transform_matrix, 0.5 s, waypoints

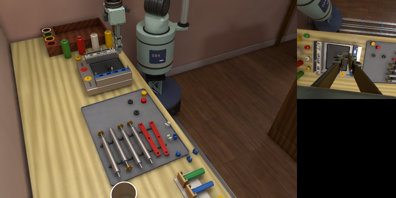R 447 -278 218, 3 2 -100, 96 28 3, 13. Base. Camera 1701 -249 980, -73 8 -68, 11 99 0
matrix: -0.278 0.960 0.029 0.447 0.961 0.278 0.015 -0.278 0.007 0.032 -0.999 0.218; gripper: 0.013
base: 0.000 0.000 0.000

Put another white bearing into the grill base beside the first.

matrix: -0.286 0.958 0.000 0.341 0.958 0.286 0.001 -0.343 0.001 0.000 -1.000 0.224; gripper: 0.000
